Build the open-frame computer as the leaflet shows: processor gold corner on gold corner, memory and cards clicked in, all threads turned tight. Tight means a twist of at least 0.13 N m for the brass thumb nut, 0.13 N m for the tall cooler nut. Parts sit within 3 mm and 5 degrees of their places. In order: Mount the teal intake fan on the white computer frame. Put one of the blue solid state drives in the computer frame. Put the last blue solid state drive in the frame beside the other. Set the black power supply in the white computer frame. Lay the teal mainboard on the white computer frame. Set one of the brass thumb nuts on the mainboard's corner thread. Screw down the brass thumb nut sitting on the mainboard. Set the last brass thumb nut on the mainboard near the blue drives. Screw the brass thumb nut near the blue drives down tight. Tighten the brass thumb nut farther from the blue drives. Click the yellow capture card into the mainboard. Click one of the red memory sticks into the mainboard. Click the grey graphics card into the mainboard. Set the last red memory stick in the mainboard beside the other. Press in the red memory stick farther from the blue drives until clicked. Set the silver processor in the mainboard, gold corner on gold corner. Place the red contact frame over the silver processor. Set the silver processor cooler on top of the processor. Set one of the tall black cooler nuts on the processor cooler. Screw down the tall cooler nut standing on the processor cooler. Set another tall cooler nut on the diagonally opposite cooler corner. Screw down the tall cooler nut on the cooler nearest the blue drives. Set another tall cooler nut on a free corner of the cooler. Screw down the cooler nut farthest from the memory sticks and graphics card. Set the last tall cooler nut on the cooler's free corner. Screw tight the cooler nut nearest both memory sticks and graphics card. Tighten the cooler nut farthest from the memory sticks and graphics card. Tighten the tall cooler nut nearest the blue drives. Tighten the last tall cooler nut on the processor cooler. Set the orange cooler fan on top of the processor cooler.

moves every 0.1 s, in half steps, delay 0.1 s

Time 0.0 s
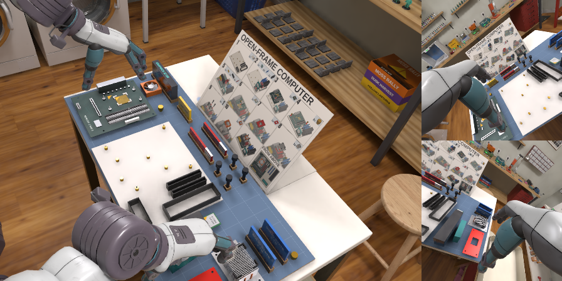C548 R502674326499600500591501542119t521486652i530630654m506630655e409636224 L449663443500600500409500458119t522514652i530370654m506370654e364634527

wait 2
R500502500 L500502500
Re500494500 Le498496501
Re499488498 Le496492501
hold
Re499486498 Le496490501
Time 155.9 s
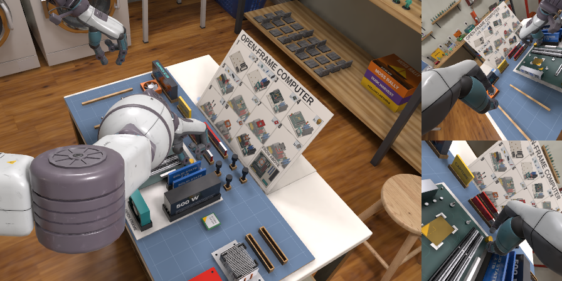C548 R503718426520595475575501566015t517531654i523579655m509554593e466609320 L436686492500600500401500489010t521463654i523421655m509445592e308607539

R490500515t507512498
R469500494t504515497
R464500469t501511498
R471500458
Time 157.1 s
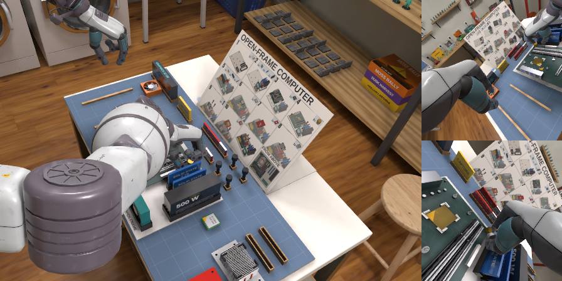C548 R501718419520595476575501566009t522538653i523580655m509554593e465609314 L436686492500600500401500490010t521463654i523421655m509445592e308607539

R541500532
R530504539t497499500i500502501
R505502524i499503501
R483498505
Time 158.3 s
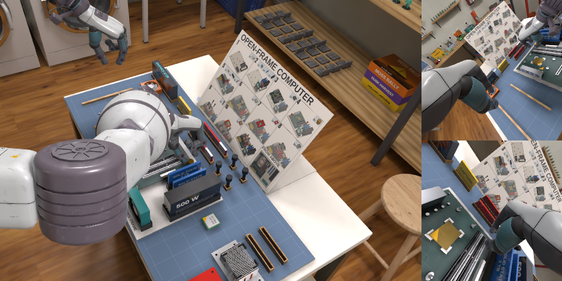C548 R500719428520595475575501566006t522540652i523579655m509554593e466609323 L436686492500600500401500489010t521463654i523421655m509445592e308607539

hold
Rt502500501
R498500499t502498501
R488500481t502497501
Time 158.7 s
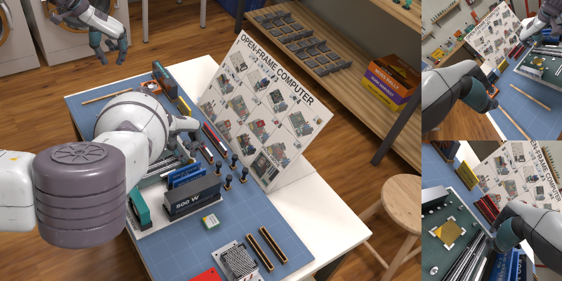C548 R499718428520595475575501566004t522542652i523579655m509554593e466609322 L436686492500600500401500489010t521463654i523421655m509445592e308607539

R483500463t502496501
R495500470t501496501
R513500486t499497500
R521502486t498498500e499492496
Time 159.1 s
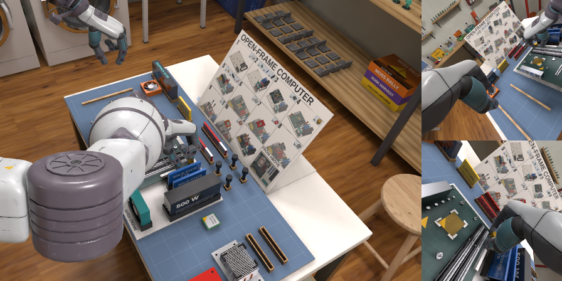C548 R498718424520595476575501566010t524538653i524583655m509554593e465609317 L435686492500600500401500489010t521463654i523421655m509445592e308607539

R519502480i499495499
R509502474
R503502476i500492499
R518500491
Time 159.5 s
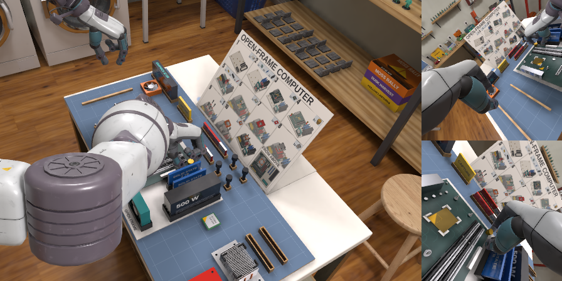C548 R501718419520595476575501566011t522537653i523584656m509554593e465608314 L436686492500600500401500489010t521463654i523421655m509445592e309606539

R534500509i501491498
R538500531t498500500
R530502539t497500500i500501500
R505502526i499504501
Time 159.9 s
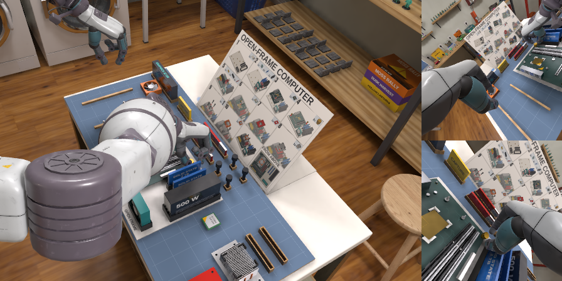C548 R507719424520595475576502566010t520534654i524575654m509554593e465609319 L436686492500600500401500489010t521463654i523421655m509445592e308606539

R483498507
R473498508t504505499
R476498519t505504499i500501500
R490498530t506504499
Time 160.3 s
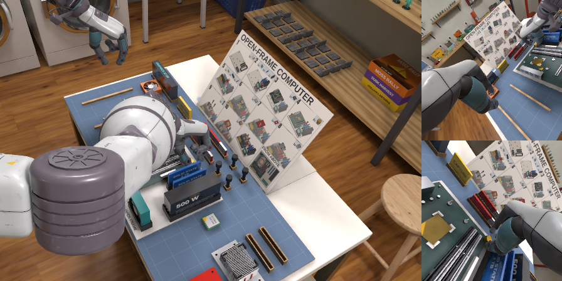C548 R504719426520595475575501566013t517533653i523579655m509554593e465609320 L436686492500600500401500489010t521463654i523421655m509445592e308606539

R501498531t507506499
R490498515t507511499
R471500494t504514498
R464502471t501511498
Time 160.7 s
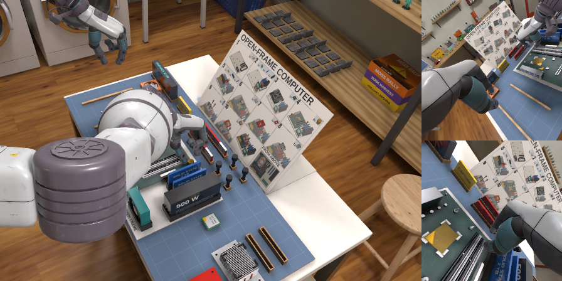C548 R502718429520595475575501566011t523536653i523579655m509554593e465609323 L435686492500600500401500489010t521463654i523421655m509445592e308606539

R471500458
R493500469t501501500e499492475
R513500488t498496501
R521502488t497494501i499495499
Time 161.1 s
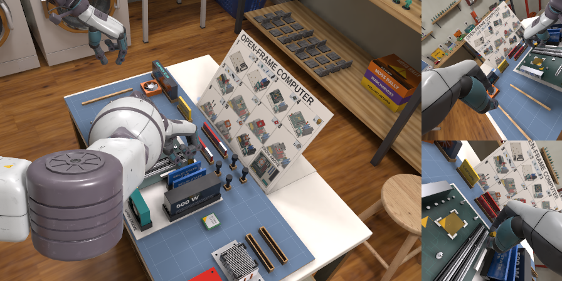C548 R498718424520595476575501567006t524542652i524583655m509554593e465608318 L435686492500600500401500489010t521463654i523421655m509445592e308607540

R519502480i499495499
R511502472
R505502474i500493499
R516500491i501491498
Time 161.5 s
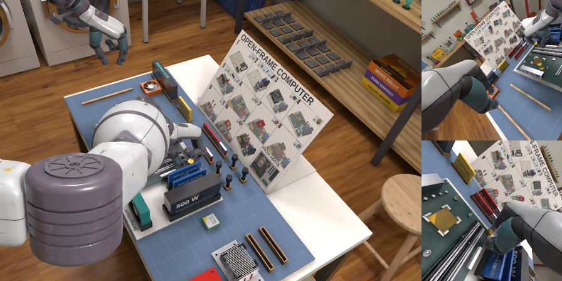C548 R501718419520595476575501566010t522537653i523582655m509554593e465608314 L436686492500600500401500490010t521463654i523421655m509445592e308607539

R534500511
R540500530t498499500i500497499
R530502539i499502501
R505502526i499503501
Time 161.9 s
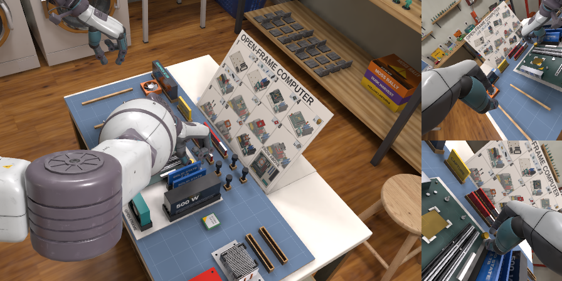C548 R507718423520595475575501566008t522537653i524576654m509554593e465608317 L436686492500600500401500489010t521463654i523421655m509445592e308607539

R483498507
R473498508t504505500
R476498519t505505500i500501500
R492500529
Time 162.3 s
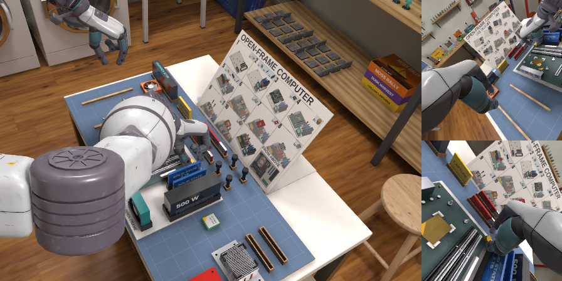C548 R504719425520595475575501566013t518533654i523579655m509554593e466609320 L436686492500600500401500489010t521463654i523421655m509445592e308607539

R503500530t506508499
R490500515t507511498
R470500496t507516498e499492496
R465500473t503513498
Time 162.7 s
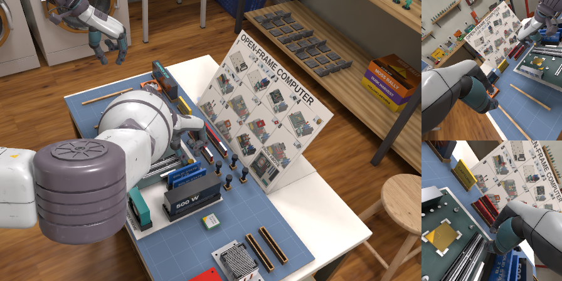C548 R501719428520595475575501566008t523538653i523579655m509554593e466609323 L436686492500600500401500489010t521463654i523421655m509445592e308607539

R472500460t502507499
R493502469t501502499
R513500486t499498500
R521502488t497494501i499496499
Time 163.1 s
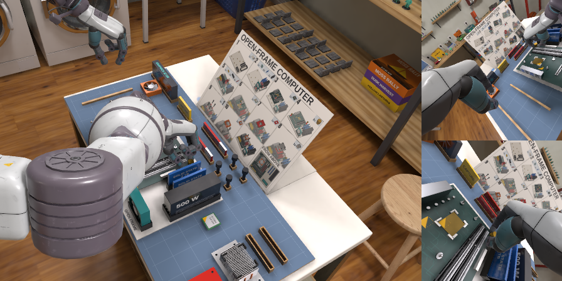C548 R497718424520595476575501566004t525544652i524582655m509554593e465608318 L435686492500600500401500489010t521463654i523421655m509445592e308606539

R521500479t497493501i499497499
R514500471i499496499
R507502473i500493499
R516502489i500492499
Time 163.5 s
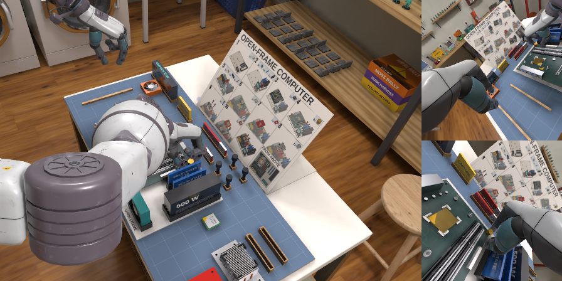C548 R501718420520595476575501566012t522537653i522584655m509554593e465608315 L436686492500600500401500489010t521463654i523421655m509445592e308606539

R534500509i501492499
R540500530
R531500541t497500500i500501500
R505500526i500503500
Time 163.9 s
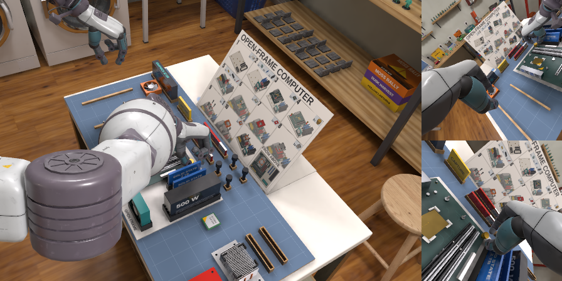C548 R507719424519595475576502566010t520534653i524576654m509554593e465609319 L436686492500600500401500489010t521463654i523421655m509445592e308606539

R483498507
R475498507t504505500
R476498519t505504500
R490498530t505505500
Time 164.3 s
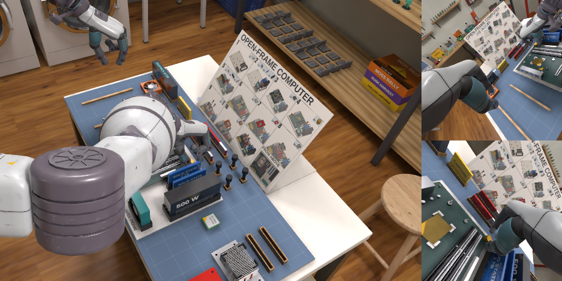C548 R504719426520595476575501566014t518532654i524579654m509554593e465609320 L436686492500600500401500489010t521463654i523421655m509445592e308606539

R503498532t506508499
R496492516t506511498
R482490497t505516497e500488494
R485492490t502513497e500488492
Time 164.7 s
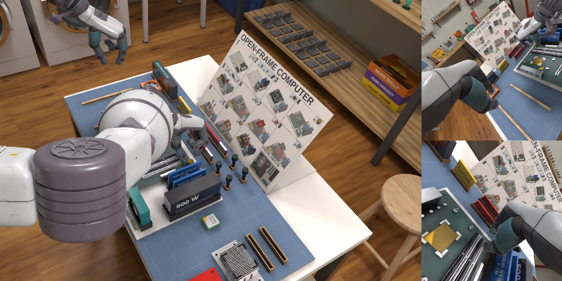C548 R502718429520595475575501566009t524537653i524579654m509554593e466608323 L436686492500600500401500489010t521463654i523421655m509445592e308607539

hold
Rt499503499
Rt498497501
Rt497494501
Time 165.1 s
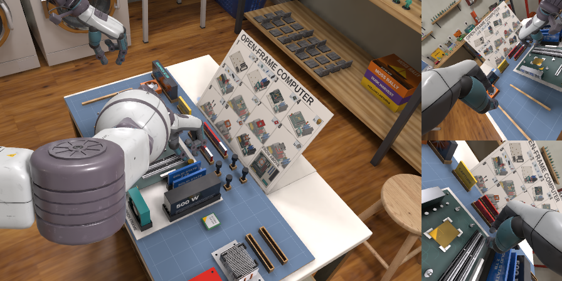C548 R501717428520595476575501566003t524543652i524579654m509554593e465608322 L436686492500600500401500489010t521463654i523421655m509445592e308607539

Rt497493502
Lt500501500i500497501m500500501
Lt499512502i500485503m499500514
Lt499530502i504468502m498482542
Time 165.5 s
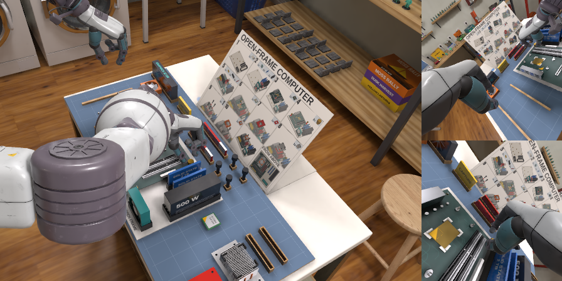C548 R501717428520595476575501566010t521536654i524579654m509554593e465608322 L436686492500600500401500489014t521466654i523416656m509446596e308607539

Lt500542500i508462500m497448557
Lt501536497i508467497m501431545
Lt501523496i507480496m502450519
Lm503472502
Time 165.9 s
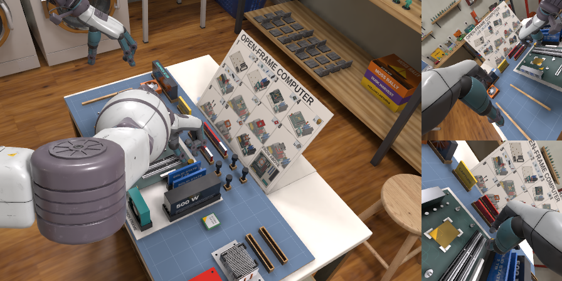C548 R501717428520595476575501566010t521536654i524579654m509554593e465608322 L436686492500600500401500489110t521509653i532374655m508383655e308607539

Lm501487500
Lm501491500
Lt500501500m500496500
hold
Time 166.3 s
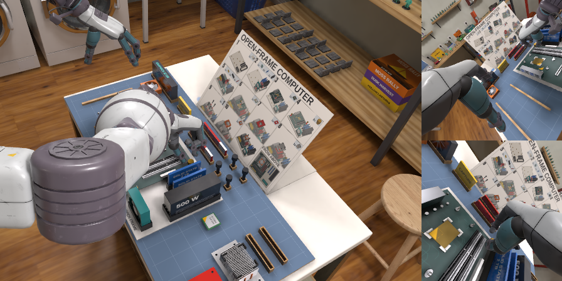C548 R501717428520595476575501566010t521536654i524579654m509554593e465608322 L436686492500600500401500489119t521513652i534371654m509370655e308607539

R500492500 L501500498t500493502i500505501m500503500
R500480500 L503502495t500489502i500509501m500507500
R501456496 L508502491500498500500t500487501i500511500m500510500
R504430491 L513504486500496500500t500490500i500510500m500511500
R509422468502500501500 L517504478500492500500t500492499i500510500m500511500
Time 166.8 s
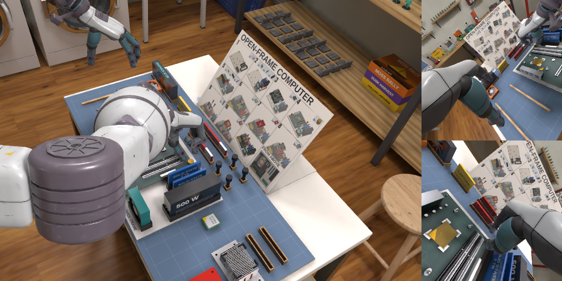C548 R501713428520595476575501566010t521536654i524579654m509554593e465605321 L436686491500600500401500489104t521503654i534380655m509376655e310607539

R516436435506498505500 L523506472500490500500t500491500i500510500m500511500
R527454400509498508500e480470387 L530506466500488500500t500490500i500511500m500511500
R535466377511500509500 L538506458502488501500t500489500i500510500m500511500
R537474364512500511500 L540508453502486501500t500490500i500511500m500511500e577498484
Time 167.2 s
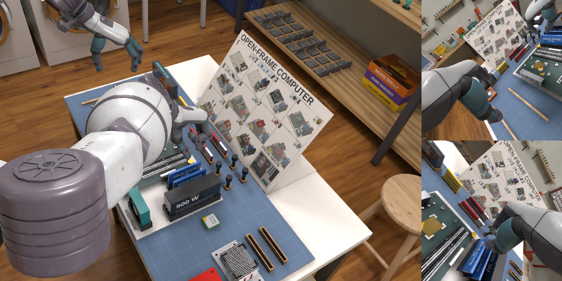C548 R504699416518596479575500567010t521536654i524579655m509554593e463597304 L441688486500600499402500482080t521492654i534393655m509390655e318607539

R538478360512498511500 L546512449500482500500t500491500i500511500m500511500e584500480
R541474363512498511500 L547510449499480498500t500491500i500511500m500511500e586504475
R539474363512498511500 L549510446502482499500t500491500i500511500m500511500e588508472
R537474364512498511500 L549512446502482499500t500491500i500511500m500511500e589508468
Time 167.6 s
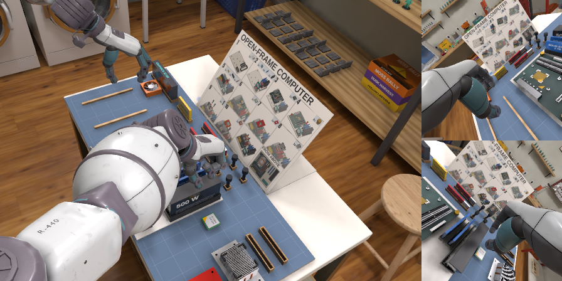C548 R514693384510599488574500567010t521536654i524579655m509554593e451596268 L452690475500600500405500468051t521479654i534409655m509406655e339608534

R539474363511498509500 L548514444500482500500t500490500i500511500m500511500e587508464
R538478372509500510500 L549512446500480500500t500490500i500506500m500511500e584508461
R530482389509500510500 L549512446502480499500t500489500i500506500m500506500e585508456
R523484416506500507500 L549510446502482499500t500495500m500505500e582510453
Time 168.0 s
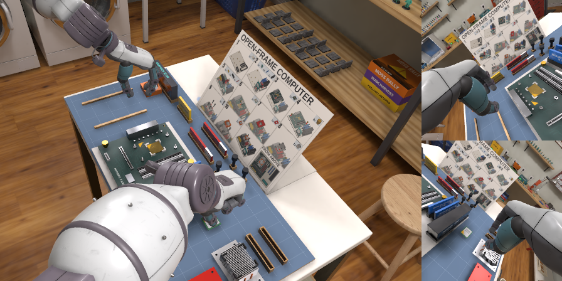C548 R522688357503600496573500568010t521536654i524579654m509554593e438598249 L463692463499600500411499455027t521467654i534420655m509420655e357609526

R515492444503500503500 L547516447500482500500t500496500e578514452
R511492472502500501500e487514483 L549512446500482500500t500497499i500503499m500503499e577512448
R505498490501500502500e496512493 L547512447502482499500t500493498i500504499m500504499e575512445
L549510446502480499500t500499500i500501500m500501500e572512441
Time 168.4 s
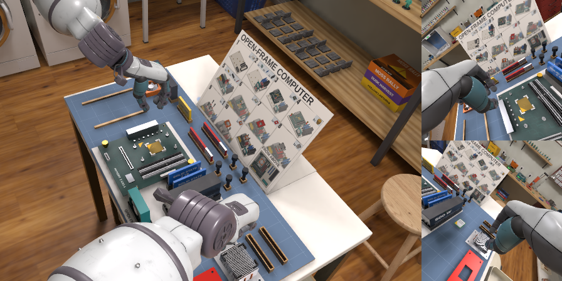C548 R525686346500600499573500569010t521536654i524579655m509554593e435601244 L473695452499600499418499443017t522461653i534424655m509423654e374612515

R500500500 L549510446500480500500i500499500m500499500e569514438
L549512446500482500500e565514437
L547512447501482498500m500499500e563516436
L547512447501482498500e558516435
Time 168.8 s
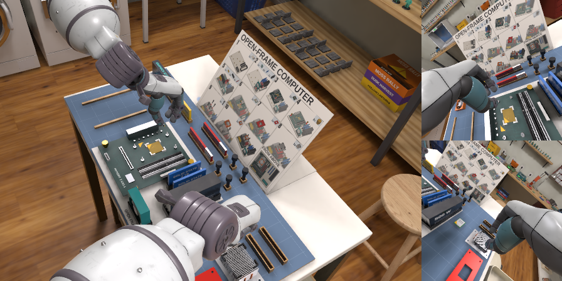C548 R525686346500600499573501568010t521536654i524579654m509554593e435600244 L484698441499600499427499432017t521461653i534424654m509423654e388615502

L547512447502482499500e557518431
L546510449500482500500e553514430
R500500500 L540510453500484500500
L534508461501486498500
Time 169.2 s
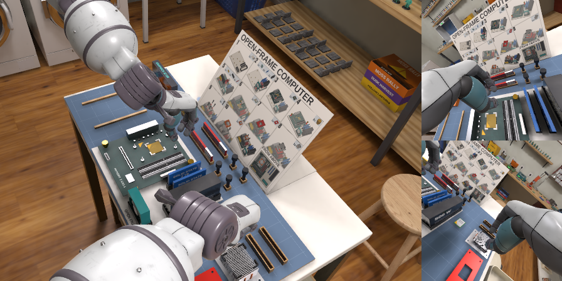C548 R525686346500600499573501568010t521536654i524579655m509554593e435601244 L494700430499600499437499423017t521461653i534424654m509423654e399619488

L528512467501488498500
L522518477500492500500
L516526483500494500500
L510534491e509516481
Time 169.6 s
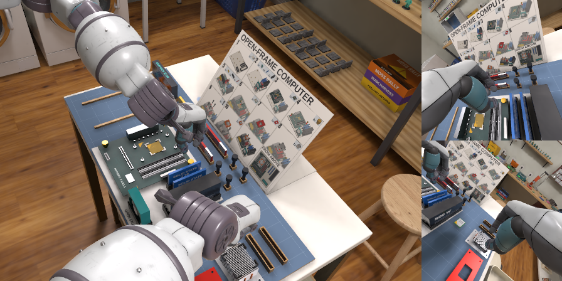C548 R525686346500600499573501568010t521536654i524579655m509554593e435601244 L500703424499600500443499418017t521461653i534424654m509423654e405623480

L503540497e505516488
L502538499
L500534500
L500524500
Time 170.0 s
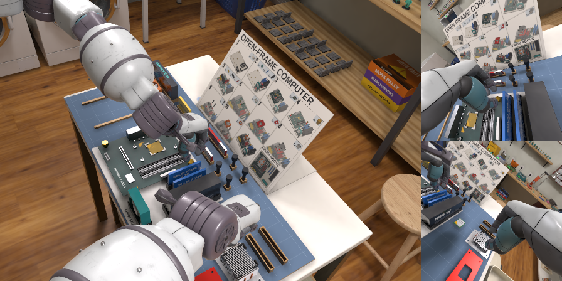C548 R525686346500600499573501568010t521536654i524579654m509554593e435601244 L501711423499600500444499417017t521461653i534424654m509423654e405626478

L498516501
L500508500
L500502500
hold
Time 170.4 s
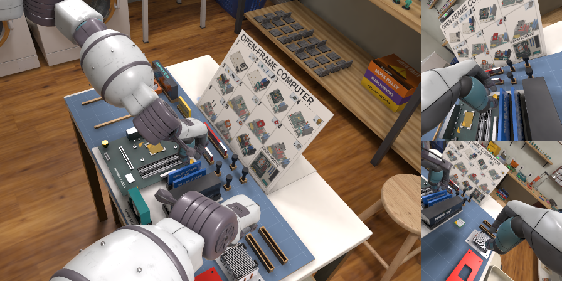C548 R525686346500600499573501568010t521536654i524579655m509554593e435600244 L501714423499600500443499418017t521461653i534424654m509423654e405628477

hold
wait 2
L500508500
L500518500
L500524500
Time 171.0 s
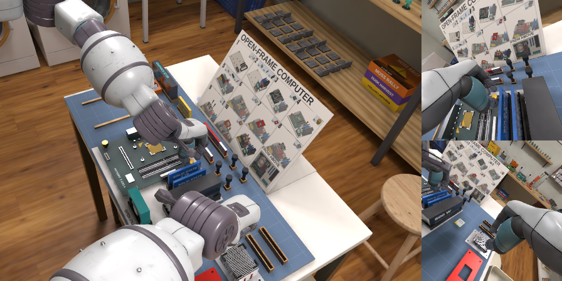C548 R525686346500600499573501568010t521536654i524579655m509554593e435601244 L500716423499600500443499418017t521461653i534424654m509423654e405629477

L500522500
hold
hold
L500500500
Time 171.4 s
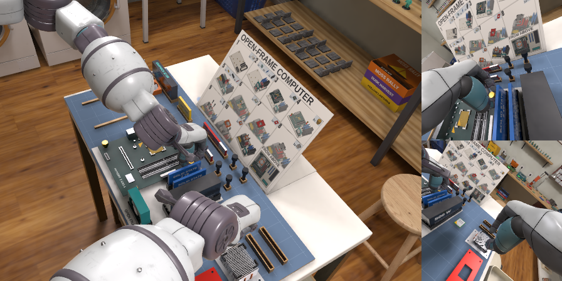C548 R525686346500600499573501568010t521536654i524579654m509554593e435601244 L501719423499600500443499418017t521461653i534424654m509423654e405631477

Le503494497
hold
hold
Lt500497500i500501500m500501500
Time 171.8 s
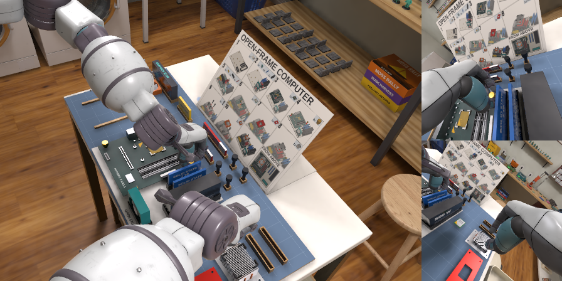C548 R525686346500600499573501568010t521536654i524579654m509554593e435601244 L500719423499600500444499417017t521461653i534424654m509423654e405630477

Lt500494500i500504500m500505500
Lt500494500
Lt500494500i500504500m500505500
Lt500498499i500501500m500501500
Lt501489496i499505498m500504498
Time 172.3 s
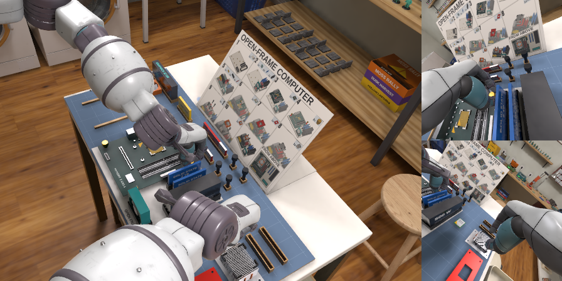C548 R525686346500600499573501568010t521536654i524579655m509554593e435601244 L500719423499600500444500417010t522457654i534427655m509427655e405630477

Lt502479492i498509496m499509495
Lt503473489i498513495m499512494
L500500500500502500500
L501500502500514500500
L501502502500528500500
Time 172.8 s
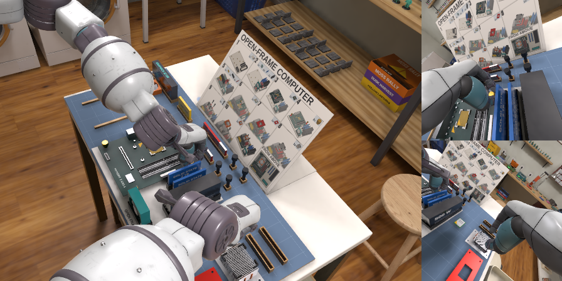C548 R525686346500600499573501568010t521536654i524579655m509554593e435601244 L500719423499600500442500418005t522454653i535428654m508429654e405630478

L499502502500536500500i497511496
L501502502500538500500e484486532
L501502504500536500500
L501502504498534501500
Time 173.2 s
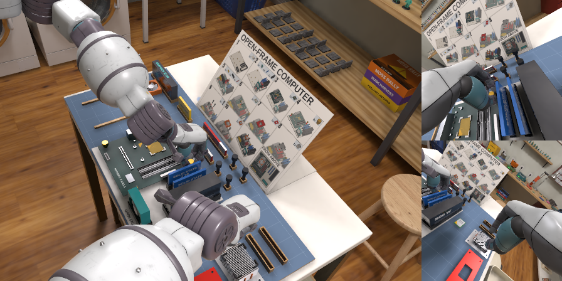C548 R524686346500600499573501568010t521536654i524579655m509554593e435601244 L500719423499600501423500436005t524454653i534428654m508430653e402628484

L501502502498532501500t499476490m500508496
L501502502498530501500e486490525
L502500501500530500500
L502500501500530500500
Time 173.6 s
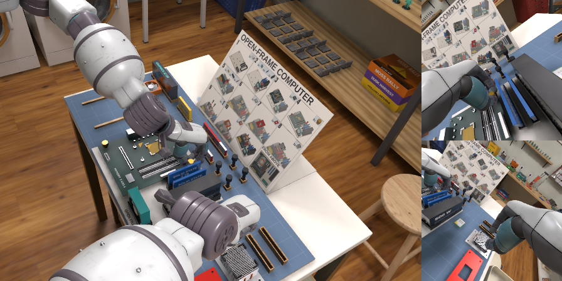C548 R524686346500600499573501568010t521536654i524579655m509554593e435601244 L500719423499600501411499455005t524454652i534427654m508431653e399626489

L502500501498528501500
L502502501498526501500
L502500501499524498500e490490515
L502500501499522498500
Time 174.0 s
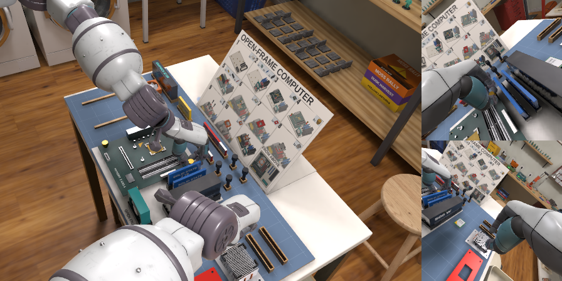C548 R524686346500600499573501568010t521536654i524579655m509554593e435601244 L500719424499600501404499473005t524454652i534427654m508431653e396625492

L502500501498514501500t497476491i497513495m500507497
hold
hold
hold
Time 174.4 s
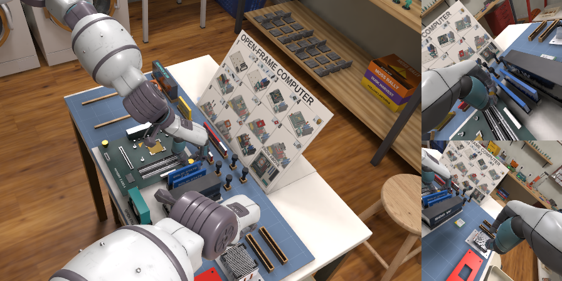C548 R524686346500600499573501568010t521536654i524579655m509554593e435601244 L500719424499600500402499481005t524454653i534427654m508431653e395624494

Lt498488496i499507498m500504498
Lt500500499i500501500m500501500
Lt500501500i500499500m500499500
hold
Lt499500500i500499500m500498500
Li500499500m500498500
Lt499504499i500495499m500493500
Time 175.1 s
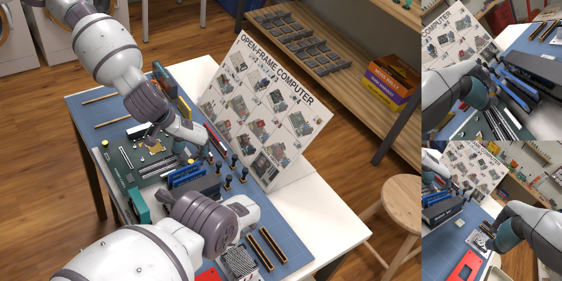C548 R525686346500600499573501568010t521536654i524579655m509554593e435601244 L500719424499600500402499481009t525457653i534425654m508430653e395624494

Lt498508500i499492500m500490501
Lt497508500i499494500m501490501
Lt498504501i500498501m501495501
Lt498503500i500501500m501500500
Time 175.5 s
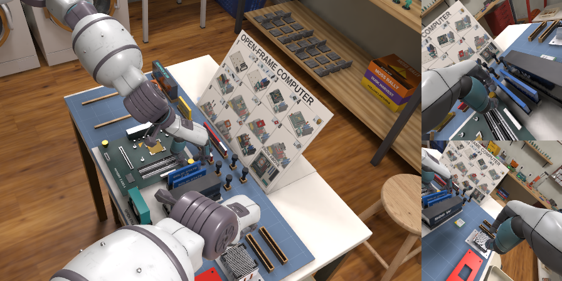C548 R525686346500600499573501568010t521536654i524579654m509554593e435601244 L500719423499600500402499481024t523463653i533418654m509419654e395624493

L500498500t497503500m500501500
L501494502t497503500i500501500
L501492502
L501492502t497502501
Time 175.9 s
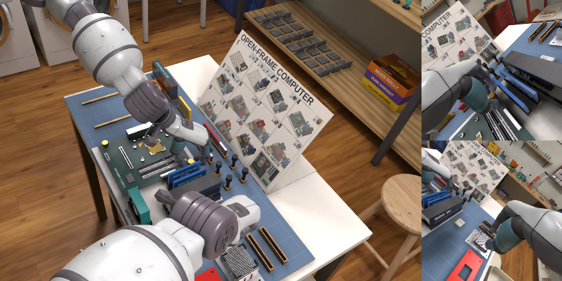C548 R525686346500600499573501568010t521536654i524579654m509554593e435601244 L500718424499600500402499481024t523464653i534419654m509420654e395624494

L500494500t499500500
L500494500500494500500
L499498498500482500500t501498500
L499502498500464500500t501499500e516506477
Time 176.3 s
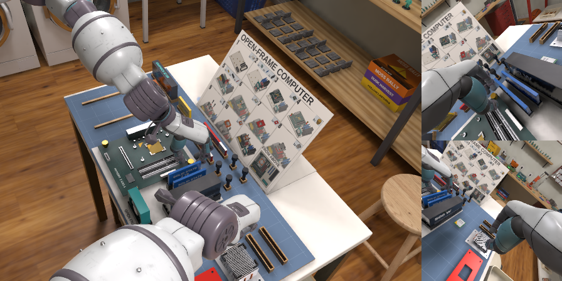C548 R525686346500600499573501568010t521536654i524579654m509554593e435601244 L500717424499600500403499477025t520465653i534420655m509420654e396624493

L499504498502442499500
L501502496502428499500e536516444
L500504494502424501500
L501502496502434501500
